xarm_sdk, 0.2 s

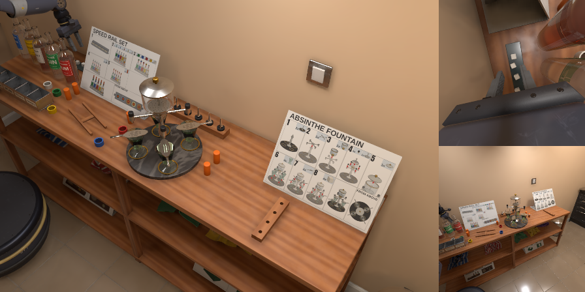R 736 -119 121, 2 -30 -95, -100 -8 0, 37. Base. Camera -391 -1775 1290, 58 41 -71, 57 -82 0
arm.set_servo_cartesian([735.8, -119.1, 121.2, 179.8, -17.4, -85.1])
arm.set_gripper_position(284)
base.move(0.0, 0.0, 0.0)

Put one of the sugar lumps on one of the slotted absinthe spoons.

arm.set_servo_cartesian([736.2, -120.8, 95.8, 180.3, -18.0, -86.2])
